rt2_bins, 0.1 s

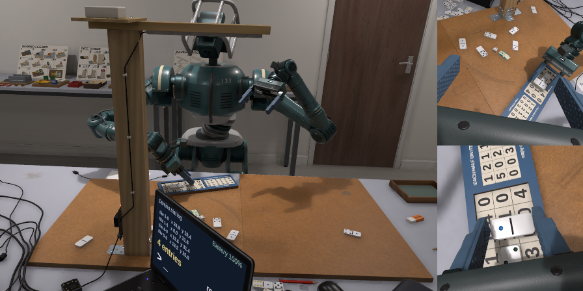R 380 -64 46, -22 61 -76, 94 34 0, 50. L 370 167 334, 62 -57 -55, -66 -75 4, 110. Base. Camera 1583 71 646, -93 -2 -36, -3 100 3

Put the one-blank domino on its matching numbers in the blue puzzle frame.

0 129 127 127 128 128 128 149 128 128 128 128 128 128 0 128 128 128
